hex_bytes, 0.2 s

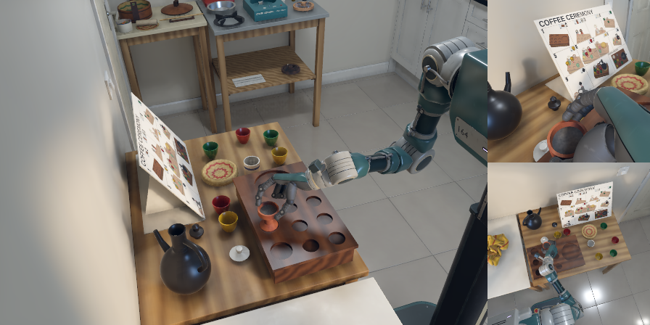R 17 836 837, -56 70 -44, -69 -11 71, 52, tips 16 13 124, 23 77 125, 6 83 126, -10 43 56, -22 42 51. Base. Camera 1836, -4 63 78, 100 6 0

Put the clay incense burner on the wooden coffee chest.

8028037EB8008008006747FE7D6801801823800800815802800800800800800800800800800
